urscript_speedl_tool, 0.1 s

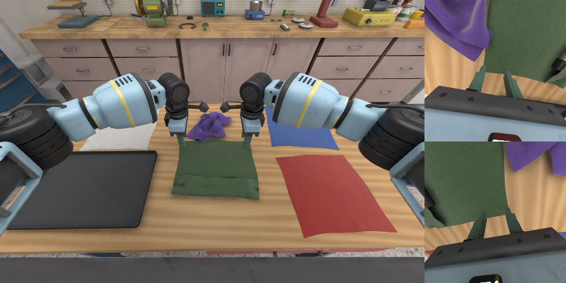R 123 452 407, 1 100 -1, 0 1 100, 40. L -109 454 411, 0 100 0, -1 0 -100, 40. Base. Head 0 49. Camera 1358, 0 75 66, 100 0 0

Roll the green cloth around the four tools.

speedl(in_tool([-0.009, 0.012, 0.020, 0.00, 0.00, 0.00]), a=5) # right
rq_move(171) # right
speedl(in_tool([0.002, -0.011, 0.022, 0.00, 0.00, 0.00]), a=5) # left
rq_move(170) # left
set_base([0.000, 0.000, 0.00])
set_head([0.00, 0.00])
